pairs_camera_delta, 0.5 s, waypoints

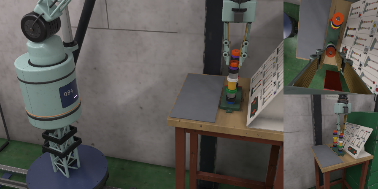R 374 -145 1375, 5 87 49, 97 8 -24, 36. Base. Camera 1653, -5 -87 -49

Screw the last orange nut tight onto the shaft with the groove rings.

rotation rx=+2.4 ry=+39.6 rz=+22.4 grip=-7
